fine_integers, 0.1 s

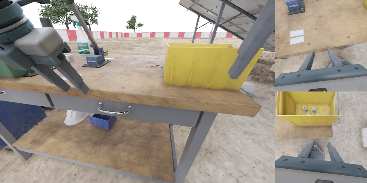R 366 -169 747, 30 -5 -95, -16 -99 0, 57. L 379 261 665, 47 -1 -88, -2 -100 0, 58. Head 11 29. Camera 141 18 810, 86 17 -49, 19 -98 0
36605,-16920,74687,30654,-2476,4810,5737,37903,26129,66496,30385,-326,7577,5764,1905,5081

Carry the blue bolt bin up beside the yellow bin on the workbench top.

34817,-16599,73138,30694,-2752,4686,6037,35797,29031,64101,30398,-247,7712,5764,1899,5090
